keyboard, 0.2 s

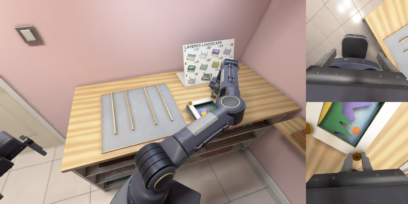R 396 616 606, 0 100 0, -81 0 59, 22. L -362 400 104, 0 100 0, 43 0 90, 110. Base. Head -64 48. Camera 692, 0 74 67, 100 0 0

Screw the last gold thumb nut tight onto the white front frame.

R> e23 x22
